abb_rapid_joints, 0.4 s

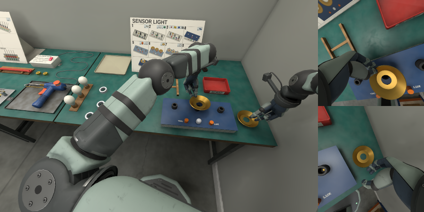R joints 141 -5 -18 93 -18 -47 62, 515 -240 100, -30 47 -83, 43 -71 -56, 26, tips 12 20 104, 20 59 105, 6 58 105, -8 34 55. L joints 110 -14 29 35 61 -75 11, 556 14 83, -55 -50 -66, -45 -49 75, 0, tips 13 -35 103, 20 -43 106, 5 -44 105, -8 -36 47. Torso joints 623. Base. Head 22 54. Camera 123 26 546, 54 22 -81, 37 -93 0
T_ROB_R: MoveAbsJ [140.8,-5.3,-17.7,92.6,-18.3,-47.2,61.6], vmax, fine, tool0;
T_ROB_R: g_MoveTo 26.1;
T_ROB_R: Set_thumb [12.1,20.0,104.0];
T_ROB_R: Set_index [20.0,58.9,105.1];
T_ROB_R: Set_middle [5.6,58.4,104.9];
T_ROB_R: Set_ring [-8.4,34.1,55.5];
T_ROB_L: MoveAbsJ [110.5,-14.3,29.3,35.4,60.7,-75.2,10.8], vmax, fine, tool0;
T_ROB_L: g_MoveTo 0.0;
T_ROB_L: Set_thumb [12.7,-35.2,103.3];
T_ROB_L: Set_index [20.4,-43.3,105.9];
T_ROB_L: Set_middle [5.0,-44.3,104.8];
T_ROB_L: Set_ring [-8.3,-35.9,46.7];
Set_torso [623.2];
Set_base [0.0,0.0,0.0];
Set_head [22.0,54.1];

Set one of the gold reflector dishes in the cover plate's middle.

T_ROB_R: MoveAbsJ [140.7,-5.3,-17.7,92.6,-18.3,-47.2,61.6], vmax, fine, tool0;
T_ROB_R: g_MoveTo 26.3;
T_ROB_R: Set_thumb [12.2,19.8,104.0];
T_ROB_R: Set_index [20.2,59.7,105.2];
T_ROB_R: Set_ring [-8.4,34.1,55.6];
T_ROB_L: MoveAbsJ [113.3,-11.3,39.5,43.4,66.1,-59.8,10.9], vmax, fine, tool0;
T_ROB_L: Set_thumb [18.7,-65.2,85.3];
T_ROB_L: Set_index [14.9,-24.7,96.5];
T_ROB_L: Set_middle [3.7,-27.8,94.2];
T_ROB_L: Set_ring [-8.3,-35.4,47.0];
Set_base [0.1,0.2,0.0];
